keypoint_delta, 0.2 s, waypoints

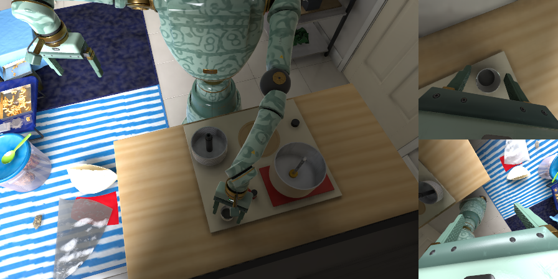R -395 565 517, 0 100 0, -100 0 8, 110. L 33 889 169, -18 90 -40, -93 -2 38, 74. Base. Camera 940, -3 89 45, 100 3 0

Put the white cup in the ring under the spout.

R500500500 L499511499500499499500499500 B500500500
